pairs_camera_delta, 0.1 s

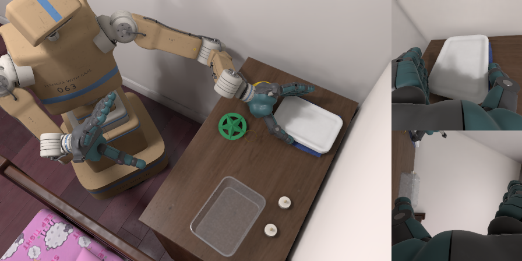R -197 19 1038, 94 -10 -32, -30 -69 -66, 156, tips 0 -124 161, 43 121 166, 14 121 166, -14 121 166, -43 121 166. L 341 -55 1240, 89 36 29, -30 92 -23, 156, tips 0 92 178, 43 -94 183, 14 -94 183, -14 -94 183, -43 -94 183. Camera 1126, -5 -48 -88

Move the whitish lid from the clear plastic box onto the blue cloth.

R: position x=+0 y=+0 z=+0 thumb thumb_x=+0 thumb_y=+0 thumb_z=+0 index index_x=+0 index_y=+1 index_z=-1 middle middle_x=+0 middle_y=+1 middle_z=-1 ring ring_x=+0 ring_y=+1 ring_z=-1 little little_x=+0 little_y=+1 little_z=-1 | L: position x=+1 y=+0 z=-1 grip=-11 thumb thumb_x=+0 thumb_y=-22 thumb_z=+6 index index_x=+0 index_y=+10 index_z=+3 middle middle_x=+0 middle_y=+10 middle_z=+3 ring ring_x=+0 ring_y=+10 ring_z=+3 little little_x=+0 little_y=+10 little_z=+3
